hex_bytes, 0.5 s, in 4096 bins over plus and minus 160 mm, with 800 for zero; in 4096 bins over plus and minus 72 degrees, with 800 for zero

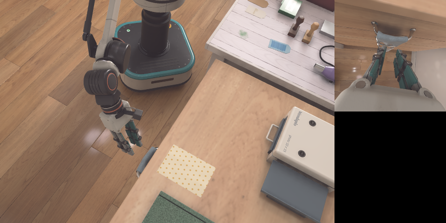R -32 919 415, 34 88 -33, -60 -7 -79, 30. Camera 1603, 8 86 51, 100 -10 0

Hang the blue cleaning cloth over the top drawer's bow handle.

7BF7F67A18048018029C8
